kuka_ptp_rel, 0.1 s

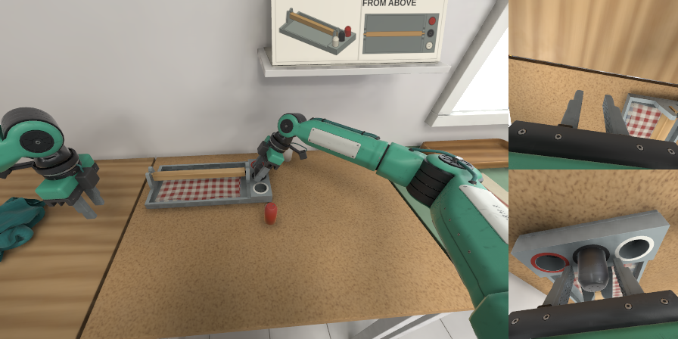R joints 76 29 -80 78 99 -68 -46, 687 -59 54, 0 50 -87, -100 0 0, 58. L joints 92 70 -86 119 94 -95 -41, 486 352 151, 0 0 -100, 100 -1 0, 30. Torso joints 542. Base. Head -5 42. Camera 139 -6 559, 74 -6 -67, -8 -100 0

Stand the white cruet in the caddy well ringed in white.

R: PTP_REL {A1 0.04, A2 -0.04, A3 0.02, A4 -0.05, A5 0.02, A6 -0.04, A7 0.00}
